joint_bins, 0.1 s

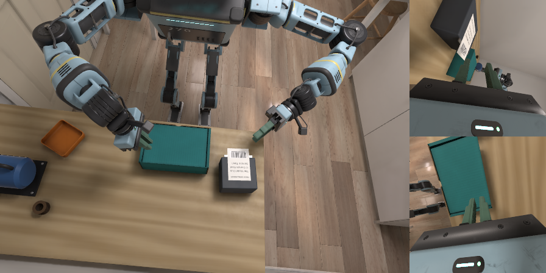R joints 131 26 -84 73 -73 82 -42, 622 -84 164, 3 39 -92, 100 0 4, 10. L joints 94 82 -70 121 -56 11 46, 545 264 137, 67 -70 -25, 17 -18 97, 35. Torso joints 303. Base. Camera 894 60 888, -40 4 -92, -8 99 8

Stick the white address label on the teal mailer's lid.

128 128 128 128 128 128 128 23 119 127 133 127 138 126 114 81 128 128 128 128
